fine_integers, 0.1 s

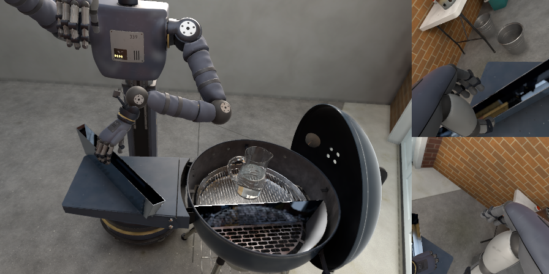R 470 -18 1319, 0 0 -100, 100 0 0, 96, tips 15 -12 123, 21 106 124, 4 106 125, -13 107 122, -28 104 102. L 432 -15 902, 0 0 -100, -68 73 0, 48, tips 15 -18 124, 21 -80 125, 4 -82 125, -12 -83 122, -28 -85 109. Camera 1177 219 1554, -80 9 -60, 4 99 9
46984,-1768,131874,-22205,-22214,7,9600,1492,-1201,12307,2112,10563,12425,394,10632,12533,-1256,10667,12163,-2816,10435,10224,43235,-1487,90236,-11465,29220,16,4789,1539,-1790,12421,2088,-7996,12520,416,-8162,12488,-1239,-8310,12161,-2750,-8462,10931

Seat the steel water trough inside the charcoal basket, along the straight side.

46961,-1767,131893,-22204,-22217,9,9600,1492,-1201,12307,2112,10562,12425,393,10631,12533,-1256,10666,12164,-2816,10434,10224,43141,-1391,88123,-11341,29265,33,5533,1536,-1160,12447,2091,-8166,12570,412,-8216,12542,-1243,-8281,12160,-2752,-8465,10928
